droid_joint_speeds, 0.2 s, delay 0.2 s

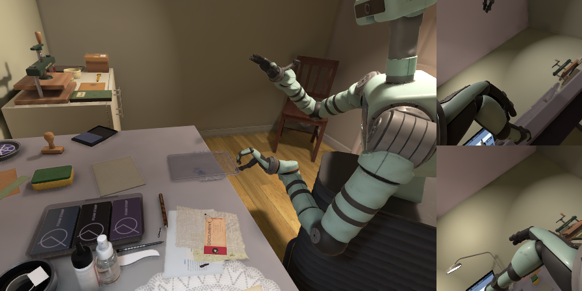R joints 45 43 -12 123 -85 24 -142, 490 -58 339, -21 97 14, 91 14 39, 81, tips 13 -10 103, 18 89 104, 3 90 105. L joints 23 12 -50 103 -62 -103 115, 495 116 24, 81 45 -36, -32 -18 -93, 18, tips 15 0 104, 17 -30 91, 4 -31 87. Torso joints 128. Camera 276 802 480, 34 -80 -49, -90 -43 8

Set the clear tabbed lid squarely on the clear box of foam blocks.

[0.00, 0.00, 0.00, 0.00, 0.00, 0.00, 0.00, 0.00, 0.000, 0.000, 0.000, 0.000, 0.000, 0.000, 0.000, 0.000, 0.000, 0.04, 0.06, 0.08, -0.01, 0.05, 0.08, 0.00, 0.78, 0.000, 0.000, 0.000, 0.000, 0.000, 0.000, 0.000, 0.000, 0.000, 0.000]
